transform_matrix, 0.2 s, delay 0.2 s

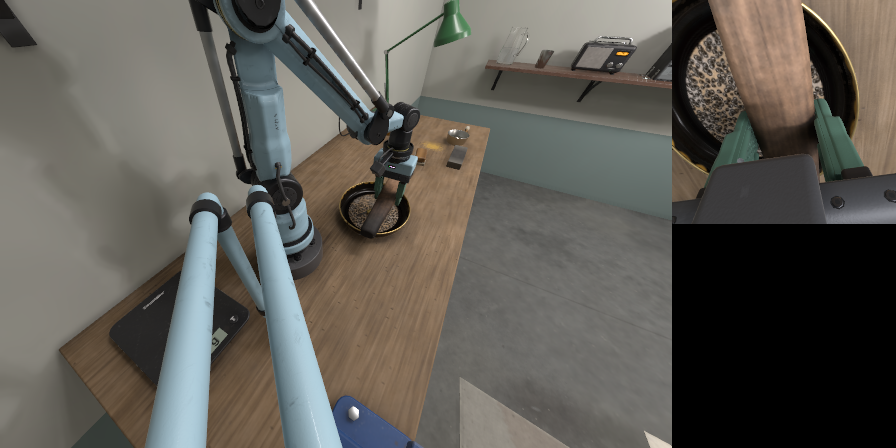R 287 76 71, 1 0 -100, 73 -68 1, 49. Camera 21 -362 468, 18 67 -72, 97 -26 0
matrix: 0.679 0.734 0.006 0.287 0.734 -0.679 -0.001 0.076 0.003 0.005 -1.000 0.071; gripper: 0.049

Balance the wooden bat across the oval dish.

matrix: 0.679 0.734 0.001 0.262 0.734 -0.679 0.003 0.093 0.003 -0.001 -1.000 0.069; gripper: 0.039
